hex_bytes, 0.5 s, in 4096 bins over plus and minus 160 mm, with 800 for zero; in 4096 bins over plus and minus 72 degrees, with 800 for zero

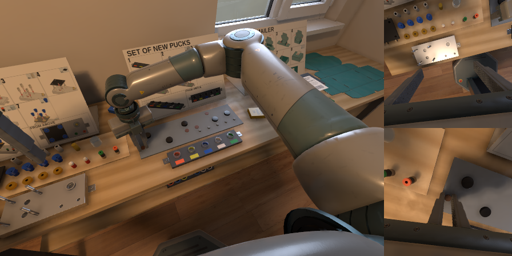R -191 529 360, 0 100 0, 83 0 56, 17. L -379 293 154, 0 100 0, 96 0 30, 128. Camera 1307, 0 76 65, 100 0 0

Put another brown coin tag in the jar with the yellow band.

62BA5763F800800800E7D800800800800800800000
